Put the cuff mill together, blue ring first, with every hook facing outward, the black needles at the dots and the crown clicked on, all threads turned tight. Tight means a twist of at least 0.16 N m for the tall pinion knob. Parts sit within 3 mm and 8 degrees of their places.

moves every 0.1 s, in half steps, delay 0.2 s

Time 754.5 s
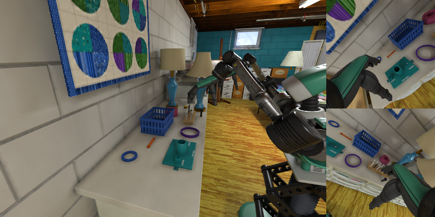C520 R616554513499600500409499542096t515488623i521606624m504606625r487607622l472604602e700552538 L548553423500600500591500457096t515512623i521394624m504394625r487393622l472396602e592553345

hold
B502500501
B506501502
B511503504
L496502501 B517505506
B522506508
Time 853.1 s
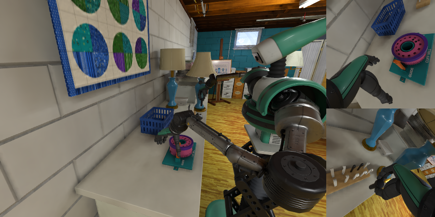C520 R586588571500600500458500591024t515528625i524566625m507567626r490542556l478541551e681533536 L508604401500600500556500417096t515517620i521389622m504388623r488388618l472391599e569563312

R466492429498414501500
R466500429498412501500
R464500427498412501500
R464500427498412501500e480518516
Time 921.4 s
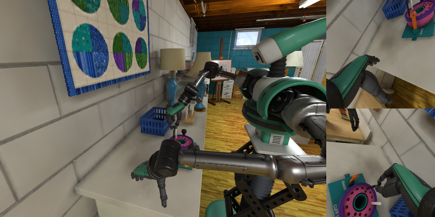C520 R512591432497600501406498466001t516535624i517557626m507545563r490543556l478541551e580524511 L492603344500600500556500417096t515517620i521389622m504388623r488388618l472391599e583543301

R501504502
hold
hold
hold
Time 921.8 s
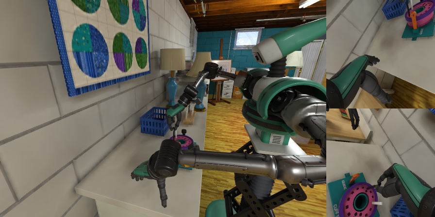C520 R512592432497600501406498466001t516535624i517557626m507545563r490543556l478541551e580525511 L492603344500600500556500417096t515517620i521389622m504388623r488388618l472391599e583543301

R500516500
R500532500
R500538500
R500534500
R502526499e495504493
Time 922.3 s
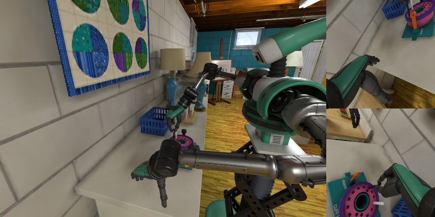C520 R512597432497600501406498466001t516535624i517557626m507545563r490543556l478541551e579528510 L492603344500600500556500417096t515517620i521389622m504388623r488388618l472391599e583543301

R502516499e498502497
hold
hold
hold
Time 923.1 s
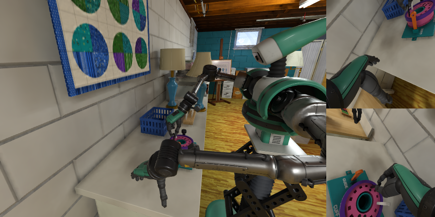C520 R512602432497600501406498466001t516535624i517557626m507545563r490543556l478541551e579529510 L492603344500600500556500417096t515517620i521389622m504388623r488388618l472391599e583543301

R500494500t500498500i500501500
R501476502t500498500i500502500
R502456506t500498500i500503500
R508450522500504500500t500497500i500503500
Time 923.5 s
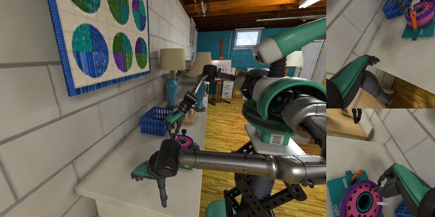C520 R512601432497600501406498466004t516533625i516559626m507545563r490543556l478541551e579528510 L492603344500600500556500417096t515517620i521389622m504388623r488388618l472391599e583543301

R517460542500508500500t500498500i499503500m500498503r500498504l500499502
R531478576500512500500m500499507r500499503l501498505e546478556
R541496605500514500500m500500506r500498507l500499504
R549504627499518498500t499500500m500500503r500500504
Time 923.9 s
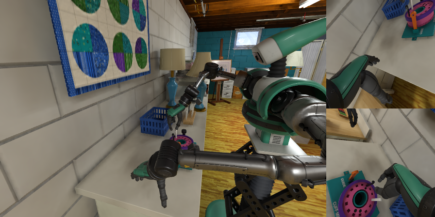C520 R515592438497600501405497469008t516530625i516562626m507543565r490542558l478541552e585523518 L492603344500600500556500417096t515517620i521389622m504388623r488388618l472391599e583543301

R554506638501520497500m500500502r500500504l500500502e595510588
R554506642501522497500m499501503r500500502e607510581
R553508641501520497500m499501503r500500502l501500502e616518573
R555508639502520499500m500500502r500500502e624530563
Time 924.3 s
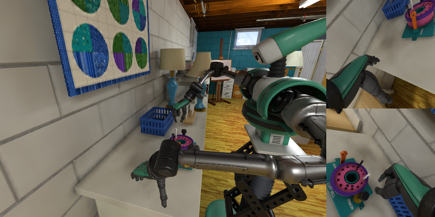C520 R525592465497600501402498482008t515530625i516563626m507543570r490541563l478540556e605525536 L492603344500600500556500417096t515517620i521389622m504388623r488388618l472391599e583543301

R556506641502522499500m500500502l500500502e630538551
R554506642501522497500r500499501l500500501e630542537
R554508642501520497500m500500502e627548522
R554508642501520497500l501499501
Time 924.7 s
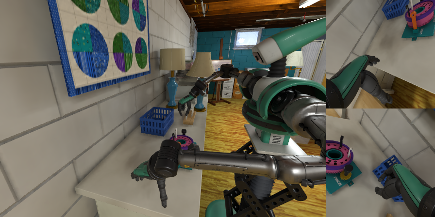C520 R538594498498600501400498500009t515530625i516563626m506544573r490541566l478540559e632532547 L492603344500600500556500417096t515517620i521389622m504388623r488388618l472391599e583543301

R554508642501522497500
R553506643502522499500
R552506639502520499500
R550510633500520500500e570540478
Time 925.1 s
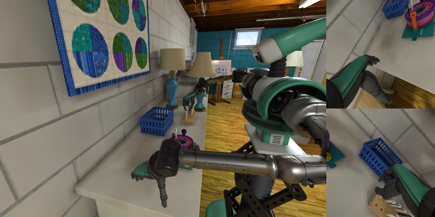C520 R549596524499600501401499513009t515530625i516563626m506544575r490540566l479539560e656543547 L492603344500600500556500417096t515517620i521389622m504388623r488388618l472391599e583543301

R547516618499518498500e552534481
R534526584502512499500
R520536550502508499500
R508532522
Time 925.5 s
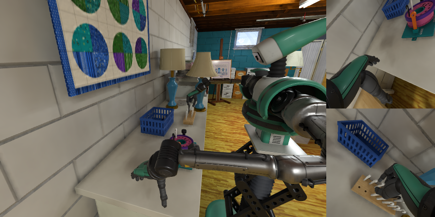C520 R559598550499600500403500526009t515530625i516563626m506544575r490540566l479539560e668550543 L492603344500600500556500417096t515517620i521389622m504388623r488388618l472391599e583543301

R500520507
hold
hold
R502500499
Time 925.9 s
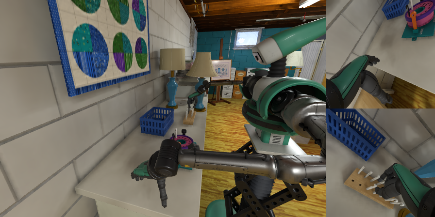C520 R561604555500600500404500528009t515530625i516563626m506544575r490540566l479539560e668550543 L492603344500600500556500417096t515517620i521389622m504388623r488388618l472391599e583543301

hold
hold
hold
R502514499
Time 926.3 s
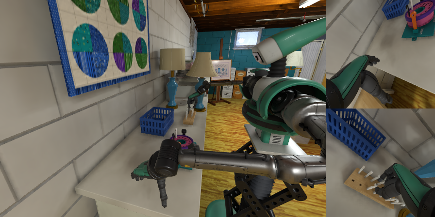C520 R561604554500600501404500528009t515530625i516563626m506544575r490540566l479539560e669550543 L492603344500600500556500417096t515517620i521389622m504388623r488388618l472391599e583543301

R503528498
R503528498
R502518499
R500510500
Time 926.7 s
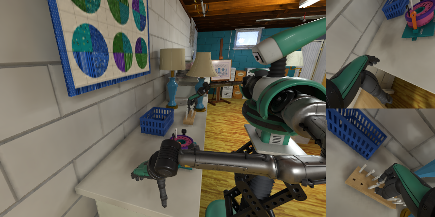C520 R561609554500600500404500528009t515530625i516563626m506544575r490540566l479539560e669550543 L492603344500600500556500417096t515517620i521389622m504388623r488388618l472391599e583543301

hold
hold
hold
Rt500506500i500493500
hold
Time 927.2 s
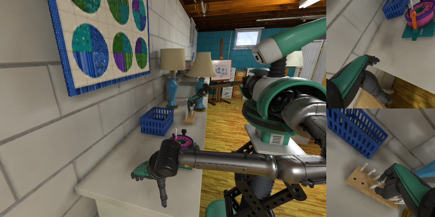C520 R561610554500600501404500528009t515530625i516563626m506544575r490540566l479539560e668550543 L492603344500600500556500417096t515517620i521389622m504388623r488388618l472391599e583543301

Rt500506499i501492499
Rt500502499
Rt501506498i502492497m500500499r500500499l500500499
Rt501511497i502488496m500500497r500500497l500500497
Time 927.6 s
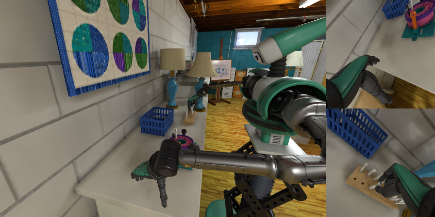C520 R561610554500600501404500528002t515533625i516557626m506544575r490540566l479539560e668550543 L492603344500600500556500417096t515517620i521389622m504388623r488388618l472391599e583543301

Rt501515495i502487495l501500497
Rm500500497r500500497l501501497
Rm500500497r500500497l501501497
Rt502512496m500500497
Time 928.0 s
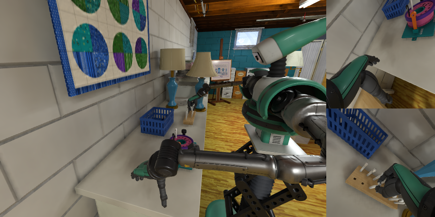C520 R561610554500600501404500528000t515535624i516557626m506544571r490540562l479539556e668550543 L492603344500600500556500417096t515517620i521389622m504388623r488388618l472391599e583543301

Ri502486495m500500497r500500497l500500498
hold
R500490500m500500497r500501497l500500498
R500472500
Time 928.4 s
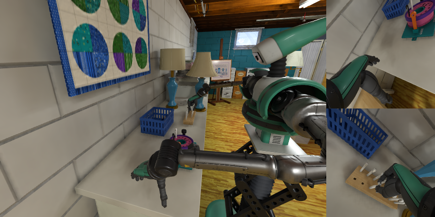C520 R561610554500600501404500528001t515535624i516556626m506544568r490540559l479540553e669550543 L492603344500600500556500417096t515517620i521389622m504388623r488388618l472391599e583543301

R499454498i502487495m500500497r500501498l500501498
R498442494
R490444475m500500497r500501499l500501499
R478450447500504500500
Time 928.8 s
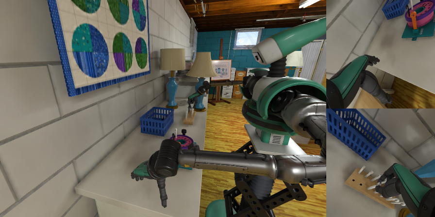C520 R561601554500600501404499528001t515534624i516556626m507544565r490541557l478541551e669550543 L492603344500600500556500417096t515517620i521389622m504388623r488388618l472391599e583543301

R464452413500506500500
R453448386500506500500t502513496i502488496m500501499r499501499l500501500
R447444371500508500500
R445444368500508500500
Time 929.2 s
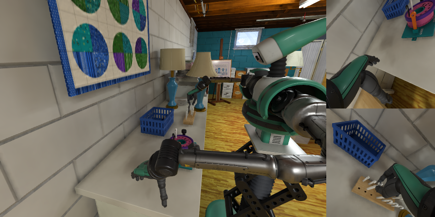C520 R554591537499600501405499532001t515534624i516556626m507545563r490542556l478541551e661545546 L492603344500600500556500417096t515517620i521389622m504388623r488388618l472391599e583543301

R446446365500508500500e385432509
R446450365498508501500e371424492
R445458363499510503500e363418473
R442468360499510503500e357424455
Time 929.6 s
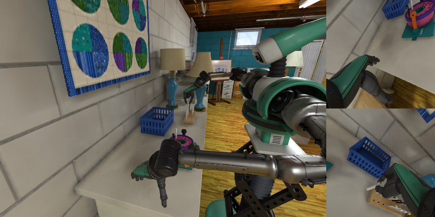C520 R541578506499600501408498538001t515535624i516556626m507545562r489542556l478542551e637532547 L492603344500600500556500417096t515517620i521389622m504388623r488388618l472391599e583543301

R443476357500508500500e355434435
R442486356500508500500e360446417
R443494354499508503500e369460401
R443500354499508503500e379472389
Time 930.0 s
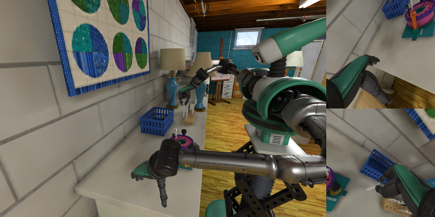C520 R530574480498600502410498543001t515535624i516556626m507545562r489542556l478542551e607517535 L492603344500600500556500417096t515517620i521389622m504388623r488388618l472391599e583543301

R446502362499508503500e396484385
R454504376501506502500e416496388
R465520403501504502500e439508408
R477546438498504501500e458522439
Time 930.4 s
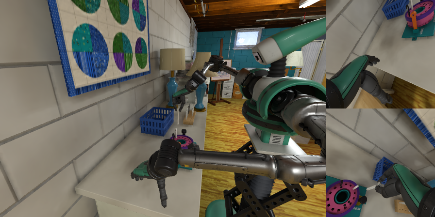C520 R519574451497600502413497549001t515535624i516556626m507545562r489542556l478542551e585513511 L492603344500600500556500417096t515517620i521389622m504388623r488388618l472391599e583543301

R488562472e474528469
R495562493e484526487
R500552500
R503534501
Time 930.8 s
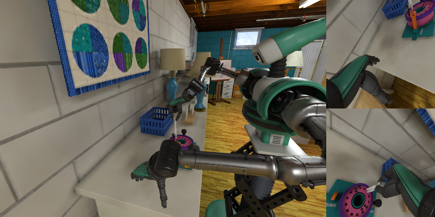C520 R515585443497600502414497551001t515535624i516557626m507545562r489542556l478542551e578518502 L492603344500600500556500417096t515517620i521389622m504388623r488388618l472391599e583543301

R503516501
hold
hold
hold
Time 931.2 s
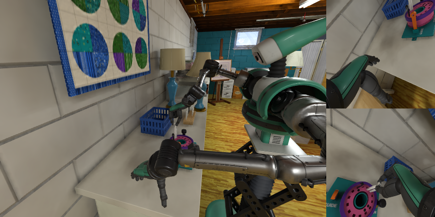C520 R515590443497600502414496550001t515535624i516557626m507545562r489542556l478542551e577520502 L492603344500600500556500417096t515517620i521389622m504388623r488388618l472391599e583543301

hold
hold
hold
R493500500501498502500
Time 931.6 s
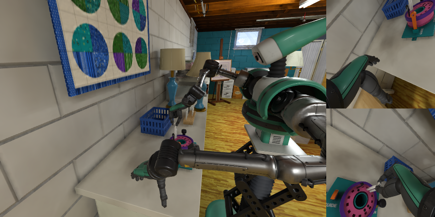C520 R515590443497600502414496550001t515535624i516557626m507545562r489542556l478542551e577520502 L492603344500600500556500417096t515517620i521389622m504388623r488388618l472391599e583543301

R487500502501496502500
R489504502500496500500
R497508502
R500510500
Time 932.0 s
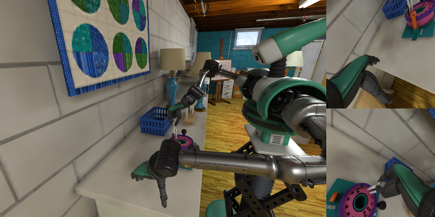C520 R513590443497600502413496549001t515535624i516557626m507545562r489542556l478542551e577521502 L492603344500600500556500417096t515517620i521389622m504388623r488388618l472391599e583543301

R502508499
R502506499
R500502500
hold
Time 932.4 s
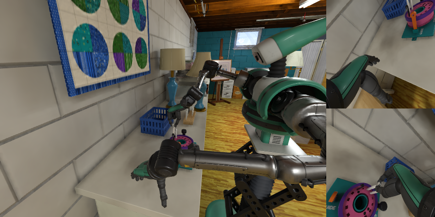C520 R513592443496600502413496549001t515535624i516557626m507545562r489542556l478542551e577522502 L492603344500600500556500417096t515517620i521389622m504388623r488388618l472391599e583543301

hold
R500502500
R500516500
R502530499
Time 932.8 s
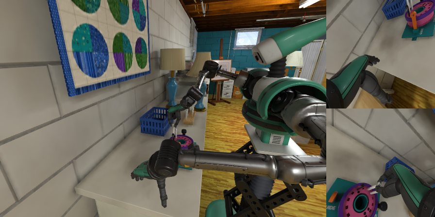C520 R513592443497600502413496548001t515535624i516557626m507545562r489542556l478542551e577522502 L492603344500600500556500417096t515517620i521389622m504388623r488388618l472391599e583543301

R501536502
R501534502e494508492
R500526500e495506493
R500514500
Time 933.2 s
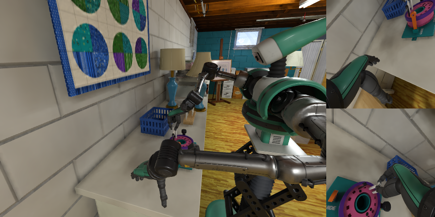C520 R513599443497600502413496548001t515535624i516557626m507545562r489542556l478542551e576525501 L492603344500600500556500417096t515517620i521389622m504388623r488388618l472391599e583543301

R500508500
hold
hold
hold
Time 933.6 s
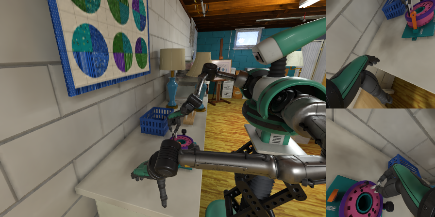C520 R513602443497600502413496548001t515535624i516557626m507545562r489542556l478542551e575526501 L492603344500600500556500417096t515517620i521389622m504388623r488388618l472391599e583543301

Rt501508498i501492498
R501496502t500501500i500499500
Rt500499500i500501500
R500494500t500498500
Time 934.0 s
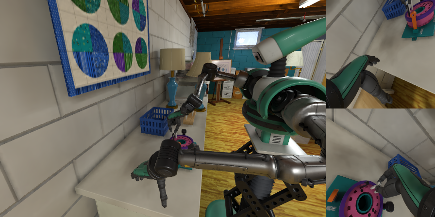C520 R513601443497600502413496548002t515534624i516557626m507545562r489542556l478542551e575526501 L492603344500600500556500417096t515517620i521389622m504388623r488388618l472391599e583543301

R500476500i500502499
R502456503t500498500
R510452522502498499500t500496500i499504500
R518462544t500497500i499505500m500500502r500499502l500499501
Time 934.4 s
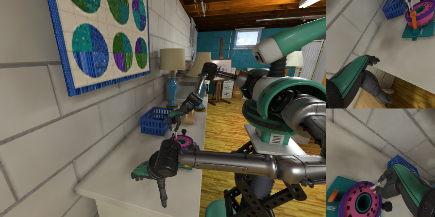C520 R513597443496600502413496548005t515532624i516559626m507545562r489542556l478542551e576524502 L492603344500600500556500417096t515517620i521389622m504388623r488388618l472391599e583543301

R532480578500496500500t501500500m500497504r501497503l501498505e546480573
R544496606499494498500t500501500i500502500m500499505r500499506l500499503e565484594
R551504627499494498500m500499508r500499504l501499505e585496609
R554506635499494498500i500499500l501499504e602510612
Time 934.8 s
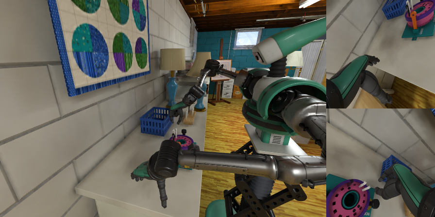C520 R520592458497600502411496546009t515530625i515564626m507543566r490540560l478540555e585520516 L492604344500600500556500417096t515517620i521389622m504388623r488388618l472391599e583543301

R558508637499492498500m499500505r500500502e618514603
R558506637501492497500r500500502l500500502
R555506637501494497500m500500502r500500502
R555506637499494498500r500500502l500500501
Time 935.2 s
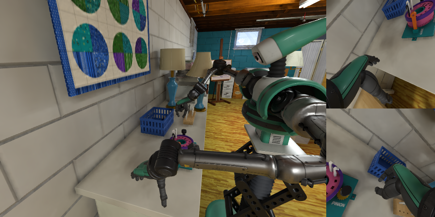C520 R533593490498600501408497540008t515530625i515563626m506543573r490540564l478539559e610523538 L492603344500600500556500417096t515517620i521389622m504388623r488388618l472391599e583543301

R555506637499494498500r500500502
R555506639502494499500
R557506638502494499500
R557506638502492499500
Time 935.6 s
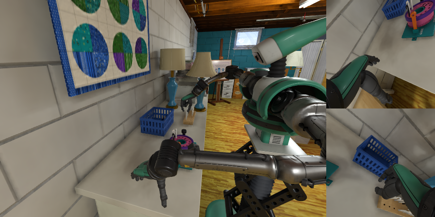C520 R543595515498600501407498536008t515530625i515563626m507543574r490540565l478539559e641535548 L492603344500600500556500417096t515517620i521389622m504388623r488388618l472391599e583543301

R557504638499492498500
R555506637501494497500
R554510631502494499500
R546516616502494499500
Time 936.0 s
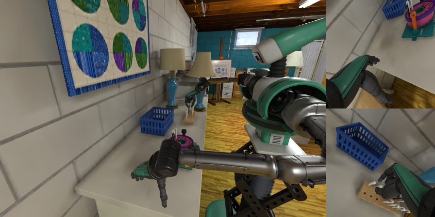C520 R556596544499600500405499532008t515530625i515563626m507543574r490540566l478539559e664547545 L492603344500600500556500417096t515517620i521389622m504388623r488388618l472391599e583543301

R534528584e524518489
R520534550502496499500
R508530522
R503522505
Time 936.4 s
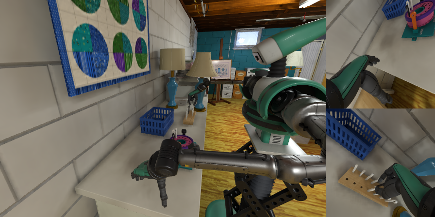C520 R563601562499600500404499528008t515530625i515563626m507543574r490540566l478539559e670551542 L492603344499600500556500417096t515517620i521389622m504388623r488388618l472391599e583543301

hold
R499502498
R500500500
hold
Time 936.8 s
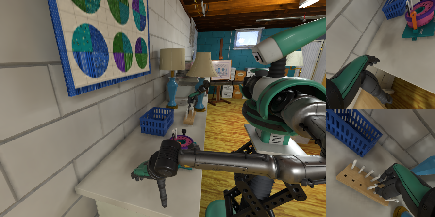C520 R564604563500600501404500528008t515530625i515563626m507543574r490540566l478539559e670551542 L492603344500600500556500417096t515517620i521389622m504388623r488388618l472391599e583543301

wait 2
R502514499
R502528499
R502528499
R500518500
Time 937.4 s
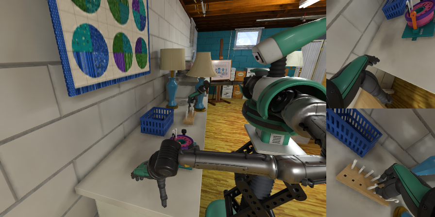C520 R564607563500600501404500528008t515530625i515563626m507543574r490540566l478539559e670551542 L492603344500600500556500417096t515517620i521389622m504388623r488388618l472391599e583543301

R500508500
hold
hold
Rt500506500i501494500
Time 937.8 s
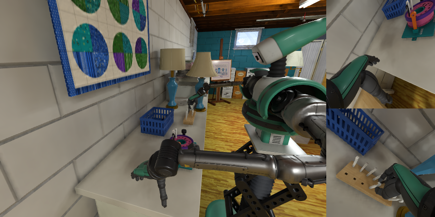C520 R564610563500600501404500528008t515530625i515563626m507543574r490540566l478539559e670551542 L492603344500600500556500417096t515517620i521389622m504388623r488388618l472391599e583543301

R501500502
Rt500505500i501494500
Rt500501499i500498499
Rt501506498i501494498m500500499
Rt501511496i501490496m500500497r500500497l501500497
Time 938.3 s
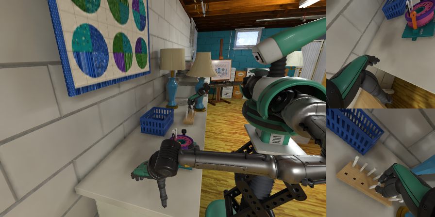C520 R564610563500600501404500528002t515534625i516559626m507543574r490540566l478539559e670551542 L492603344500600500556500417096t515517620i521389622m504388623r488388618l472391599e583543301

Rt502513496i502488496
Rt501512496m500500497r500500497
Rm500500497r500500497l501500498
Rm500500497l501500498
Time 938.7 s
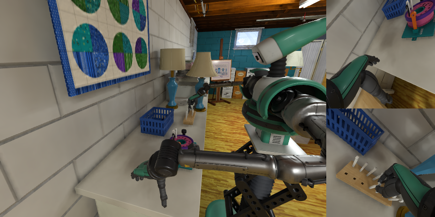C520 R564610563500600501404500528000t515535624i516557625m507543571r490540563l479539557e670551542 L492603344500600500556500417096t515517620i521389622m504388623r488388618l472391599e583543301

Rm500500497r500500497l500500498
Rm500500497r500501497l500500498
R500490500
R500474500m500500497r500501498l500501498
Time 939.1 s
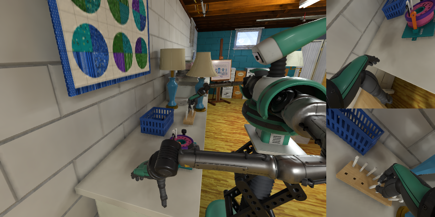C520 R564610563500600501404500528000t515535624i516557625m507544568r490540560l479540554e670551542 L492603344500600500556500417096t515517620i521389622m504388623r488388618l472391599e583543301

R501456497
R499446496
R494446480m500501498r500501499l500501499
R482454456500498500500
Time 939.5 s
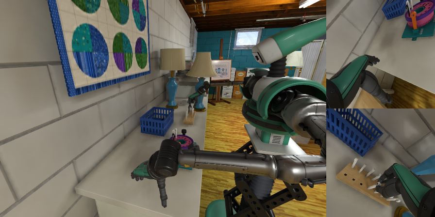C520 R564604563500600501404499528000t515536624i516557625m507544565r490541558l478540552e671551542 L492603344500600500556500417096t515517620i521389622m504388623r488388618l472391599e583543301

R469458424500496500500
R458458397500496500500t502511497r499501499l500501499
R451454380500494500500
R450450372498494501500
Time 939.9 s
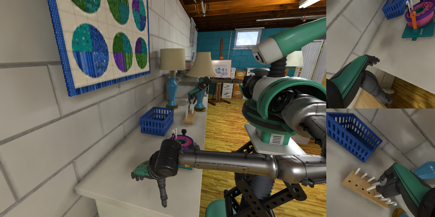C520 R559594551499600501404499526000t515536624i516558626m507545563r490542557l478541552e666548544 L492603344500600500556500417096t515517620i521389622m504388623r488388618l472391599e583543301

R449450370498494501500
R450452372500494500500
R449456370500492500500e402438507
R448460368498492501500
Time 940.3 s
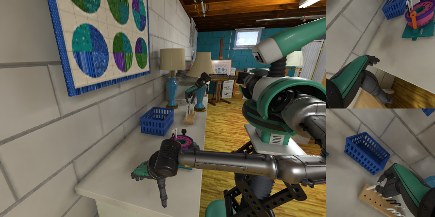C520 R547582521499600501402499522001t515536624i516557625m507545563r490542556l478542551e650539548 L492603344500600500556500417096t515517620i521389622m504388623r488388618l472391599e583543301

R448466368498494501500
R448476365498494501500
R447484364498494501500e375442453
R447492364498494501500e378444439
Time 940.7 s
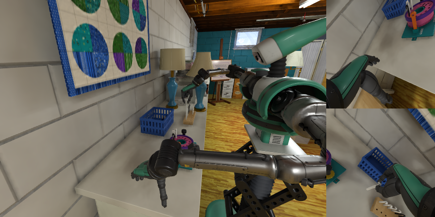C520 R537575497498600501402498518001t515536624i516557625m507545563r490542556l478542551e626526545 L492603344500600500556500417096t515517620i521389622m504388623r488388618l472391599e583543301

R447496364501492502500e381456426
R446498362499492503500e388466415
R447500364498494501500
R449500370498494501500
